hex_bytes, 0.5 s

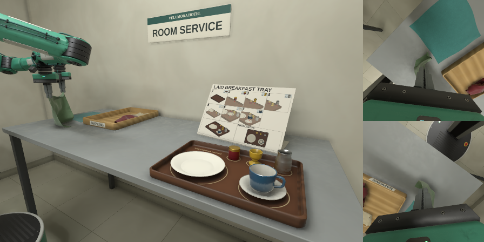R -741 134 1061, 0 100 0, -98 0 -20, 2. L -790 125 1270, 0 100 0, 98 0 18, 2. Base. Camera 335, 0 25 97, 100 0 0

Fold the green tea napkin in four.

71976D67280280D5C5FFF8A76C76CD80E80958DFFA800800800
